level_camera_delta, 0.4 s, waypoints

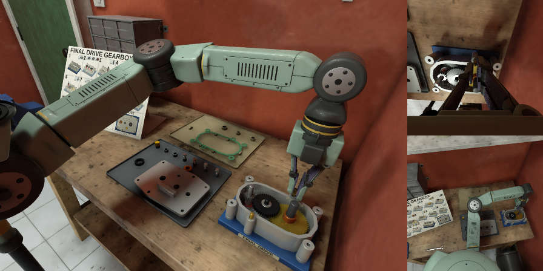R 219 335 324, 0 100 -1, 87 0 -49, 6. Base. Camera 432, 2 54 84, 100 -4 0

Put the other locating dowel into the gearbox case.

R500505500500500500494 B500500500
